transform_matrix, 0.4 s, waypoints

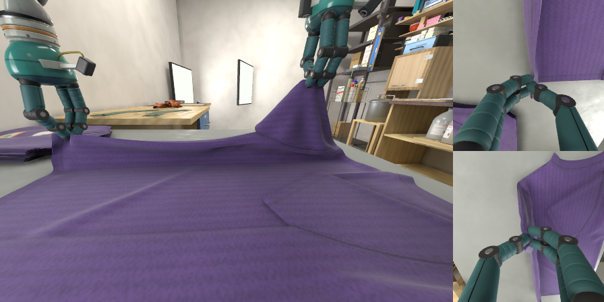R 516 -173 178, 0 0 -100, -100 -1 0, 0, tips 0 -5 142, 12 7 144, -12 7 144. L 488 319 82, 0 0 -100, -100 -1 0, 0, tips 0 5 145, 12 -2 147, -12 -3 146. Base. Head 0 20. Camera 188 0 149, 94 0 -34, 0 -100 0
right matrix: 0.012 -1.000 0.002 0.516 -1.000 -0.012 0.003 -0.173 -0.003 -0.002 -1.000 0.178; gripper: 0.000; thumb: 0.000 -0.005 0.142; index: 0.012 0.007 0.144; middle: -0.012 0.007 0.144
left matrix: 0.008 -1.000 0.000 0.488 -1.000 -0.008 0.001 0.319 -0.001 0.000 -1.000 0.082; gripper: 0.000; thumb: 0.000 0.005 0.145; index: 0.012 -0.002 0.147; middle: -0.012 -0.003 0.146
base: 0.000 0.000 0.000
head: -0.002 0.349

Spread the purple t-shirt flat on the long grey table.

right matrix: 0.012 -1.000 -0.002 0.487 -1.000 -0.012 0.004 -0.174 -0.004 0.002 -1.000 0.179; thumb: 0.000 0.018 0.127; index: 0.012 -0.013 0.133; middle: -0.012 -0.013 0.133
left matrix: 0.008 -1.000 -0.001 0.467 -1.000 -0.008 0.001 0.319 -0.001 0.001 -1.000 0.087; thumb: 0.000 -0.025 0.124; index: 0.012 0.025 0.130; middle: -0.012 0.021 0.131
head: 0.000 0.349
